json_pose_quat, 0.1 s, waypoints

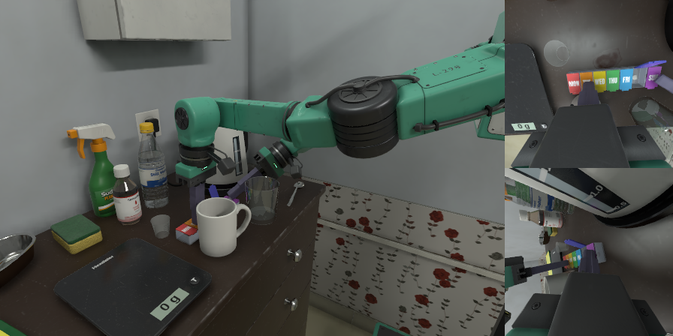R 587 201 860, 51 63 -58, -26 -52 -81, 0. L 586 337 860, 7 1 -100, 0 -100 -1, 0. Camera 189 742 1213, 49 -78 -39, -85 -53 0
{"right": {"position": [0.587, 0.201, 0.860], "rotation": [0.423, -0.854, 0.243, -0.180], "gripper": 0.000}, "left": {"position": [0.586, 0.337, 0.860], "rotation": [0.003, -0.999, -0.002, -0.035], "gripper": 0.000}}

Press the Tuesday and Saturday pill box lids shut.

{"right": {"position": [0.588, 0.201, 0.855], "rotation": [0.414, -0.860, 0.241, -0.177]}, "left": {"position": [0.640, 0.289, 0.880], "rotation": [0.007, -0.992, -0.002, -0.127]}}
